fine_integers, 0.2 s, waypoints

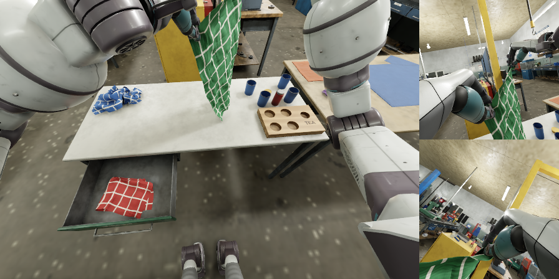R 836 -192 1383, 75 18 -64, 62 15 77, 0, tips 21 55 153, 33 65 154, 5 63 156. L 636 -9 1289, 50 -42 -75, -84 -2 -55, 0, tips 22 -50 154, 29 -65 156, 6 -62 154. Base. Camera 179 -6 1444, 55 -5 -84, -9 -100 0
83582,-19227,138346,15133,19211,9045,0,2116,5469,15331,3292,6498,15439,537,6300,15561,63636,-874,128877,-19035,21249,-10586,0,2170,-4980,15402,2900,-6517,15560,596,-6176,15420,0,0,0

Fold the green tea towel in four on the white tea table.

84321,-20171,138846,15562,18726,8816,12,2457,8489,13958,2887,4778,14619,672,5081,14883,62860,-1739,132311,-18234,21360,-9238,0,2504,-8237,13948,2864,-4060,14456,667,-5286,14952,1,17,0
